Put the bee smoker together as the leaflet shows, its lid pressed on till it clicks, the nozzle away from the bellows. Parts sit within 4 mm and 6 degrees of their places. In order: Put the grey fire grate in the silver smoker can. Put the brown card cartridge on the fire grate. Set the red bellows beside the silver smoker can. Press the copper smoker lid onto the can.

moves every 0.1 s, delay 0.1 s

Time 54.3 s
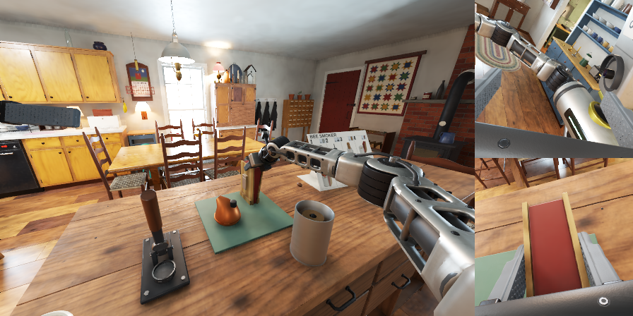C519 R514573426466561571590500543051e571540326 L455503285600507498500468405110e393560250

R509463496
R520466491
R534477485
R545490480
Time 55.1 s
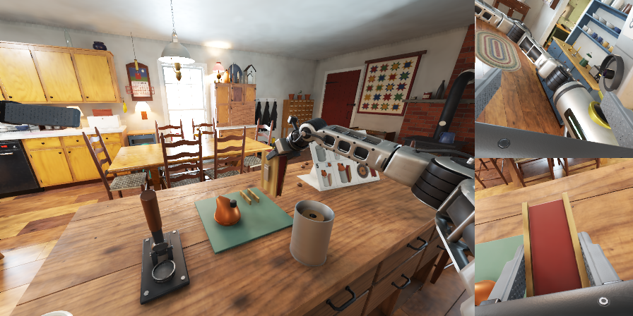C519 R538557414466561571590500543051e593537314 L455503285600507498500468405110e393560249

R542498465500499500500
R539497462
R536497459
R533498456
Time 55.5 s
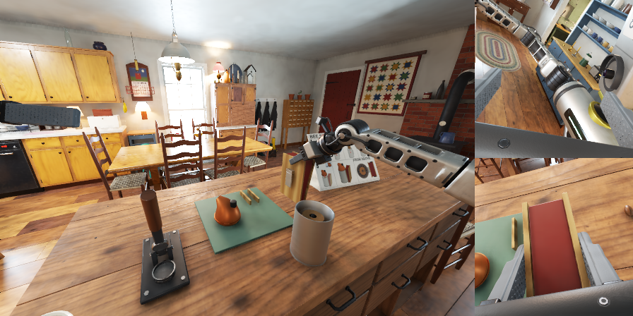C519 R556556399466561571590500544051e608541299 L455503285600507498500468405110e393560249

R530498454500499500500e522513456 Le500500500
R527498453e518516456
R522499454
R517500457
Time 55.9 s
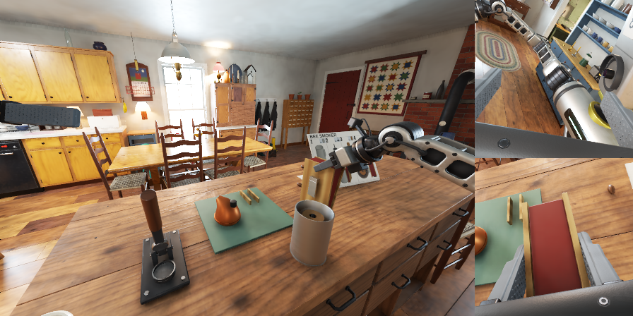C519 R570555380465561571590500544051e618546280 L455502285600507498500468405110e393560250

R504502468
R493504480500499501500
R491503492
hold
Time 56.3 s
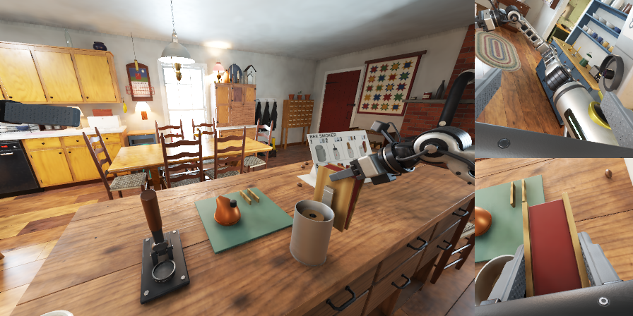C519 R572556366465561571589500545051e621550267 L455502285600507498500468405110e393560250

hold
R500500499
hold
R501500496
R503500494499500500500
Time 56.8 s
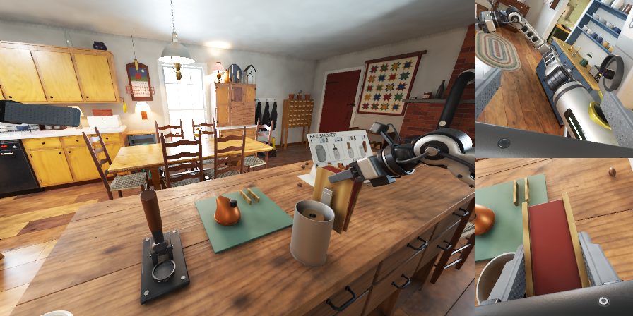C519 R571556366464561571589500545051e621550267 L455502285600507498500468405110e393560250

R503502495
R501504498
R500506499
R500506500
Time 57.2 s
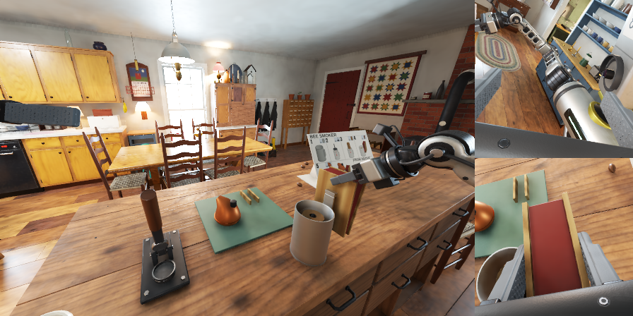C519 R572557364464562570589501545051e621550265 L455502285600507498500468405110e393560250

R500506500
R500505500
hold
hold
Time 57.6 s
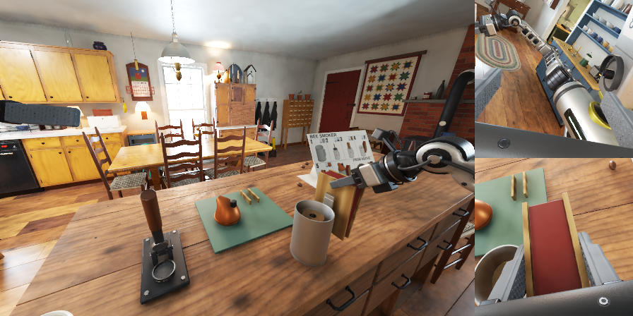C519 R572560364464562570589501545051e621550264 L455502285600507498500468405110e393560250

hold
R499509499e500504497
R499519500e500505495
R500523500e500503494
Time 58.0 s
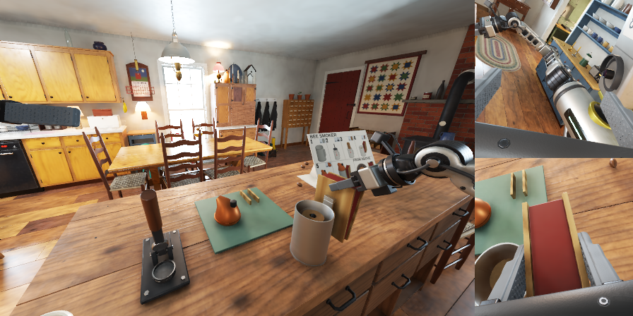C519 R572563364464562570589501545051e621551263 L455502285600507498500468405110e393560250

R501522499e500502494
R501518499
R500513500
R500507500
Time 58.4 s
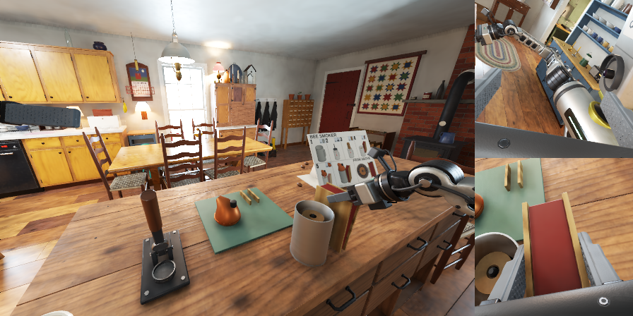C519 R572572364464562570589501545051e622552261 L455503285600507498500468405110e393560249

hold
hold
R500502499500500499512
hold
